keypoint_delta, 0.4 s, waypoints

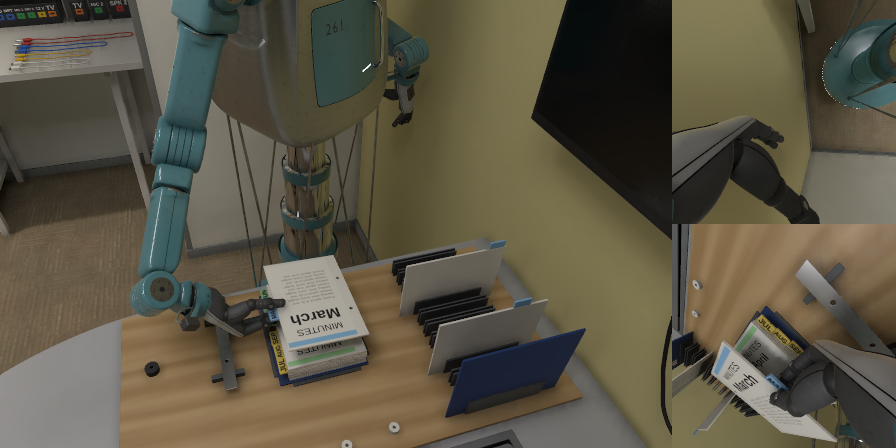R -92 741 611, 95 -9 30, 9 100 3, 0, tips 15 38 124, 21 52 125, 5 53 125. L 152 704 1314, -53 59 61, -65 -74 15, 96, tips 15 12 123, 21 -106 124, 4 -106 125. Base. Camera 1592, 1 66 75, 100 -2 0

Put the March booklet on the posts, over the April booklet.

R498497503504514494501514494t502517493i499491496m500496498 L500500500 B500500500
